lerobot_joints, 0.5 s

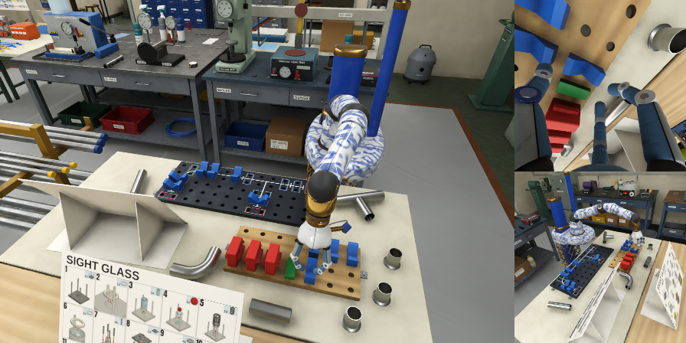R joints -10 65 -38 42 36 70 -15, 740 -27 90, 18 -1 -98, 98 1 18, 67, tips 0 -82 146, 18 11 147, -18 10 146. Torso joints 537. Base. Camera 1293 -19 818, -77 -21 -60, -26 97 -1
{"j1.pos": -10.4, "j2.pos": 65.1, "j3.pos": -37.7, "j4.pos": 42.1, "j5.pos": 36.1, "j6.pos": 70.2, "j7.pos": -14.9, "grip.pos": 47, "thumb_x.pos": 0.0, "thumb_y.pos": -81.9, "thumb_z.pos": 146.3, "index_x.pos": 18.2, "index_y.pos": 11.0, "index_z.pos": 146.8, "middle_x.pos": -18.5, "middle_y.pos": 10.1, "middle_z.pos": 146.2, "t1.pos": 537.2, "forward.pos": 0.0, "left.pos": 0.0, "turn_left.pos": 0.0}

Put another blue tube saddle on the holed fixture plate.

{"j1.pos": -10.0, "j2.pos": 66.8, "j3.pos": -37.2, "j4.pos": 39.7, "j5.pos": 36.4, "j6.pos": 70.0, "j7.pos": -13.9, "grip.pos": 47, "thumb_x.pos": 0.0, "thumb_y.pos": -82.0, "thumb_z.pos": 146.2, "index_x.pos": 18.3, "index_y.pos": 11.0, "index_z.pos": 146.8, "middle_x.pos": -18.6, "middle_y.pos": 10.1, "middle_z.pos": 146.2, "t1.pos": 537.2, "forward.pos": 0.0, "left.pos": 0.0, "turn_left.pos": 0.0}
